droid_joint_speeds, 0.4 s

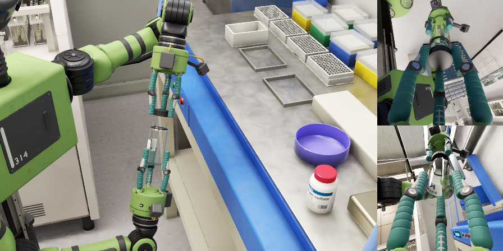R joints 18 -7 -52 69 -13 75 -128, 336 168 58, -9 49 87, 98 19 -1, 42. L joints 81 79 -43 127 -53 93 143, 326 220 149, 9 -49 -87, 99 -4 13, 38. Torso joints 879. Camera 848 -537 742, -42 71 -57, 86 50 -1

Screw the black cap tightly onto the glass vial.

[0.00, 0.00, 0.00, 0.00, 0.00, 0.00, 0.00, 0.97, 0.00, 0.00, -0.01, 0.01, -0.01, -0.01, 0.01, 0.99, 0.000]
